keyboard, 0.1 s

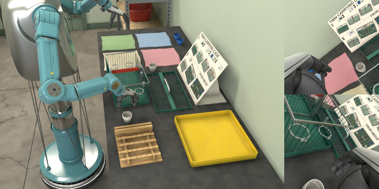R -88 953 1162, -5 100 -5, 75 7 66, 76, tips 15 1 124, 21 92 125, 4 92 125. L -150 729 1676, 0 100 0, -94 0 -33, 96, tips 15 12 123, 21 -106 124, 4 -106 125. Base. Camera 1855, 0 60 80, 100 1 0

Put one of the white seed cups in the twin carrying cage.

R> f4 x1
